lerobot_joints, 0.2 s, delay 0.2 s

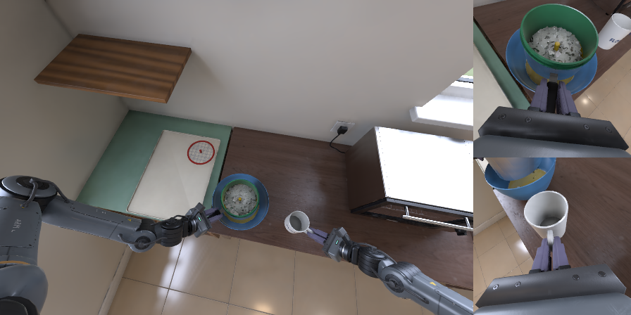R joints 62 68 -124 103 2 10 -134, 360 -258 106, 29 65 -70, 91 -41 0, 10. L joints 50 56 -124 119 27 -30 -128, 329 131 130, 54 -49 -68, -67 -74 1, 21. Torso joints 555. Base. Camera 221 17 907, 43 12 -89, 26 -97 0
{"right_j1.pos": 61.9, "right_j2.pos": 68.2, "right_j3.pos": -123.9, "right_j4.pos": 102.7, "right_j5.pos": 2.0, "right_j6.pos": 9.9, "right_j7.pos": -133.5, "right_grip.pos": 11, "left_j1.pos": 50.0, "left_j2.pos": 56.1, "left_j3.pos": -123.6, "left_j4.pos": 119.2, "left_j5.pos": 27.1, "left_j6.pos": -30.4, "left_j7.pos": -127.7, "left_grip.pos": 23, "t1.pos": 554.5, "forward.pos": 0.0, "left.pos": 0.0, "turn_left.pos": 0.0}

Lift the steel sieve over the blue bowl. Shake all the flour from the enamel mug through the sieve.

{"right_j1.pos": 61.8, "right_j2.pos": 68.4, "right_j3.pos": -124.0, "right_j4.pos": 102.4, "right_j5.pos": 2.2, "right_j6.pos": 10.2, "right_j7.pos": -133.6, "right_grip.pos": 0, "left_j1.pos": 49.0, "left_j2.pos": 55.6, "left_j3.pos": -123.2, "left_j4.pos": 119.0, "left_j5.pos": 28.0, "left_j6.pos": -29.5, "left_j7.pos": -129.6, "left_grip.pos": 0, "t1.pos": 555.8, "forward.pos": -0.1, "left.pos": -0.1, "turn_left.pos": 0.0}
